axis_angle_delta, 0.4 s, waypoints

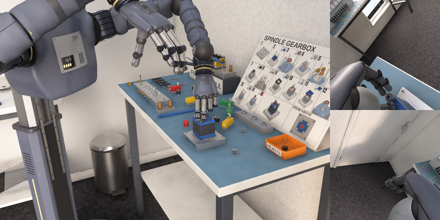R 559 -183 383, 0 0 -100, 100 0 0, 96, tips 15 -12 123, 21 106 124, 4 106 125, -13 107 122, -28 104 102. L 503 163 112, 0 0 -100, -45 89 0, 18, tips 15 -30 125, 24 -63 126, 7 -63 126, -10 -40 66, -21 -39 59. Base. Camera 939 -806 575, -47 80 -38, 87 49 -5

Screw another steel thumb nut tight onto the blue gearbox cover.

right position: 0.0 0.0 0.0
left position: -0.2 -0.1 0.0; rotation: 0.00 0.01 1.00 26.2; gripper: 1.8; thumb: 0.0 0.0 0.0; index: 0.0 0.1 0.0; middle: 0.0 0.1 0.0; ring: 0.0 0.0 -0.1; little: 0.0 0.0 0.0
base: 0.0 0.0 0.0
